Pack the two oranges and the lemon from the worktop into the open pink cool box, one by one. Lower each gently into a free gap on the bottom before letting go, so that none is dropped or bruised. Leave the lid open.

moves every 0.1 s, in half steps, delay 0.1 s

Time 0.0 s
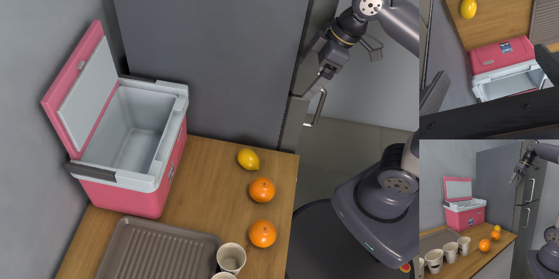C554 R556672419459591494489489401110e651645384

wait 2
Re503494499
R500502500e504488498
Re504482498
Re507478497
Re507472497
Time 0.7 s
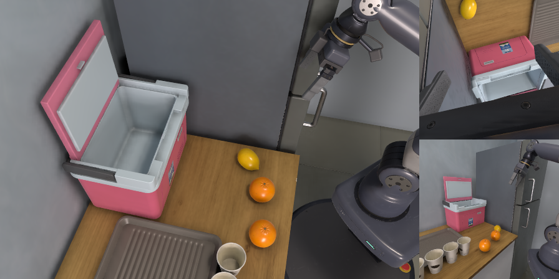C554 R556673419459591494489489401110e652643384

Re507468497
Re507466497
R497502501e507462497
Re505460499
Re505460499
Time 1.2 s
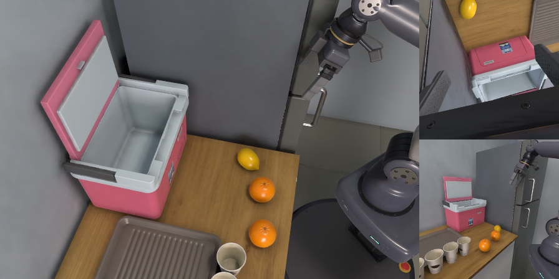C554 R556673419459591494490489401110e654634383

Re504460498
Re504460498
R499498502e504460498
Re501462498
Re501466498
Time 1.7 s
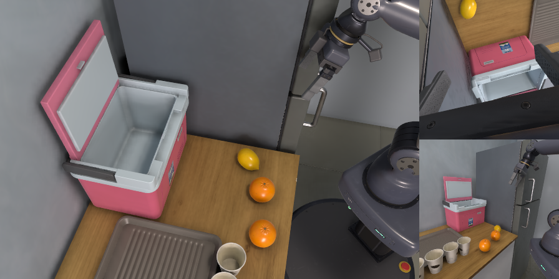C554 R556673419459591494490489401110e655623383

R500500500e500472500
Re500476500
R500498500
Re500488500
hold
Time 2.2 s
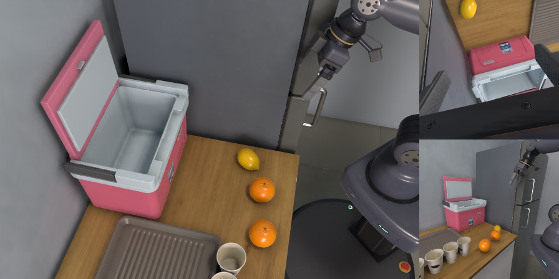C554 R556673419459591494490489401110e655616383

hold
hold
hold
R491498499500500504500
R482500499502498508500
R472502497504494516500
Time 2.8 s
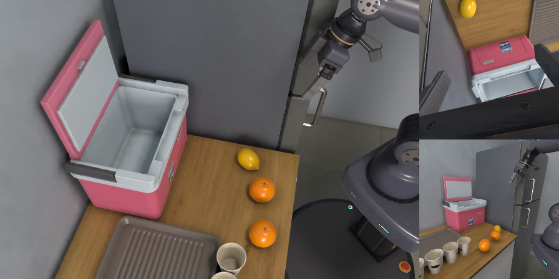C554 R556673419458591494490489401110e655615383

R459504494506490522500
R449504493507490527500
R441504490508488530500
R434506489509486531500
R429508490512486530500
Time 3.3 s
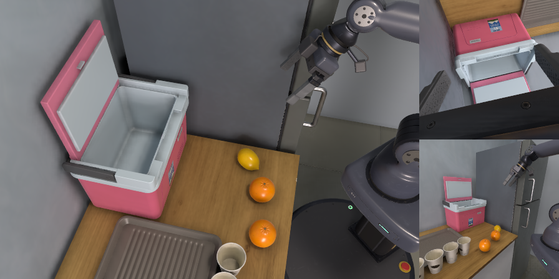C554 R544674417441580495500494400110e654614384

R420510490513482529500
R413514490515480525460
R405520492518476520460
R399524493519474516460
R398530495519472511500
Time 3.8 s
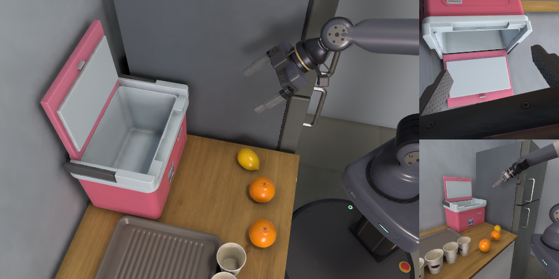C554 R522677415424565492518509402099e641611392

R401530494520470510500
R404534496520468505500
R409536500520468502500
R420536501519470500500
R429538502519470495500
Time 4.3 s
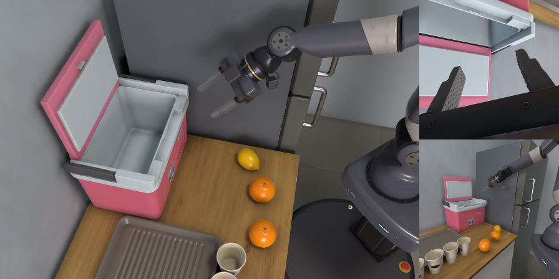C554 R495686414424563482543528414068e613613401

R437538504519470492500
R443538506518470490500
R453536505516470489500
R462534505515472486500
R471534510515474483500
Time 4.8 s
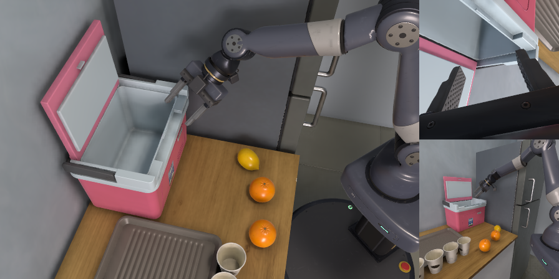C554 R480696415435571474566536434068e590621408

R477534512516474481500
R481534512516472481500
R486534512514474480500
R492530514514476480500
R496528514511478481500
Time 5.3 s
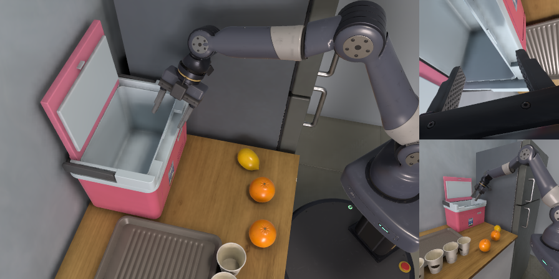C554 R472707419458586471587529461068e575632412

R498520511508482486500
R500512507505488491500
R502504501
hold
R503498499500500500500
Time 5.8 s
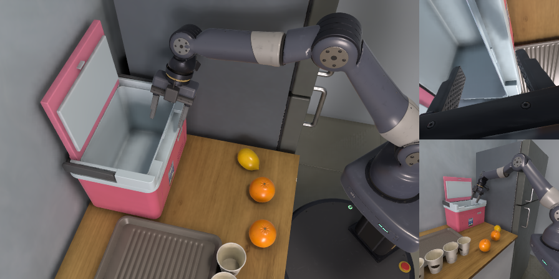C554 R471712421473592472595521475068e567639414

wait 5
R503498499
hold
hold
R504506493499500497493
R505518487500498493500
R507536481498498487493
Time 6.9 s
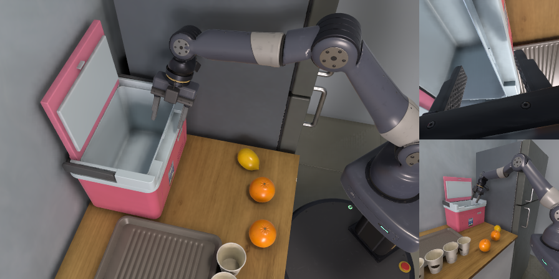C554 R472713420474592471595519475061e567639414

R506548478497498482493
R502554478495500481500
R501552479494500483500
R500538484497500486500
R501522491498500492500
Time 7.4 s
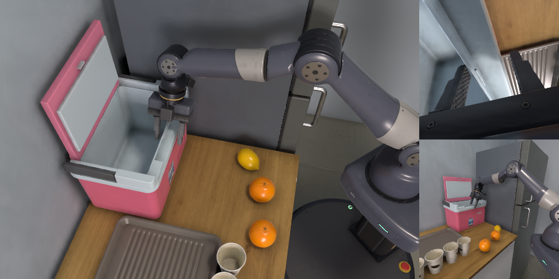C554 R472726415489594467597503476054e559648413

R502510497
hold
hold
R503496499500500500493
hold
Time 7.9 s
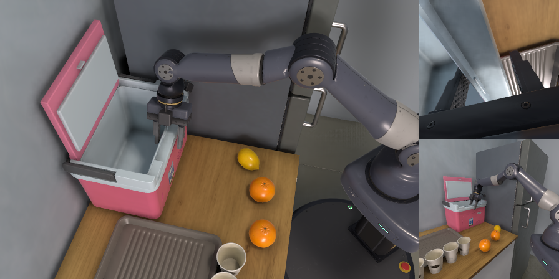C554 R472729414491594467597500476054e557651413

hold
R503498499500500500493
hold
R502498501500500500493
hold
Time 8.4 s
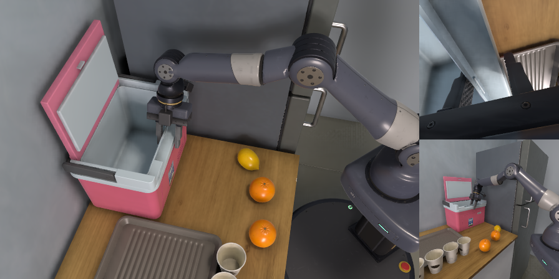C554 R472728414492594467597500476035e557651413

R503500499500500500493
hold
R503500499502500501493
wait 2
R508496498
R516492496
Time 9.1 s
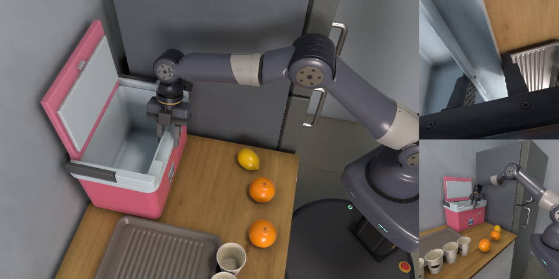C554 R472728414492594467597500476033e557652413

R525492494
R529492494
R532492493
R529492494
R525496494
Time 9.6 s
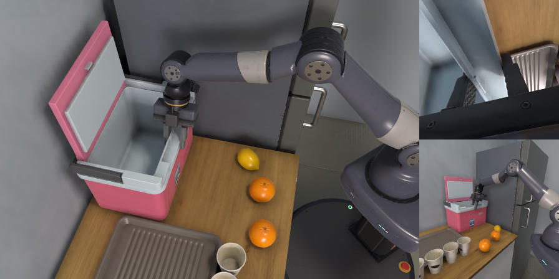C554 R477728413492594467597500476033e560646412

R522500494
hold
hold
hold
R504500500499500502535
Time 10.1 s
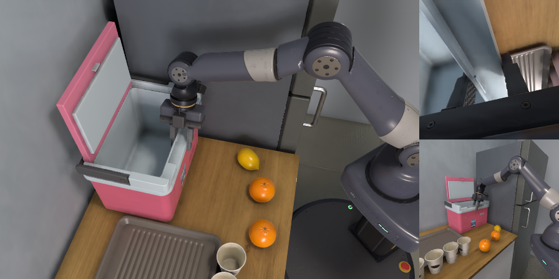C554 R481728412492594467597500476033e563643412

hold
hold
hold
hold
hold
